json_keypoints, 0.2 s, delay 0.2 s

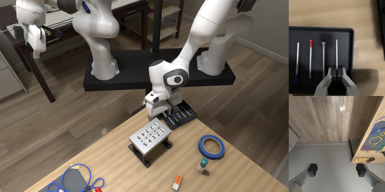R 370 -560 382, 21 -31 -93, 82 57 0, 80. L 452 -9 19, 37 20 -91, 47 -88 0, 3. Camera 1020 -168 799, -67 5 -74, 7 100 0
{"right": {"points": [344.3, -522.8, 493.6, 328.6, -588.4, 382.5, 410.8, -531.5, 382.2]}, "left": {"points": [407.0, -33.3, 127.7, 456.9, -19.2, 18.9, 446.3, 0.8, 19.0]}}

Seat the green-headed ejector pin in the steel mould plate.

{"right": {"points": [344.3, -522.8, 493.6, 328.5, -588.5, 382.5, 410.7, -531.6, 382.2]}, "left": {"points": [407.5, -32.7, 145.0, 456.4, -18.1, 36.0, 446.7, -0.1, 35.9]}}
